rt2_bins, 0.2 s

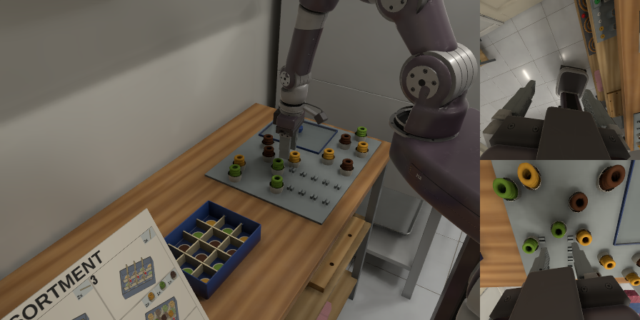R 162 -525 98, 1 0 -100, -76 -64 -1, 46. L 426 231 267, 0 0 -100, 0 -100 0, 94. Base. Camera 682 311 727, -34 -75 -56, -91 40 0

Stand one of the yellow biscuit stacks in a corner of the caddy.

0 105 114 123 128 129 132 130 128 128 128 128 128 128 0 128 128 128
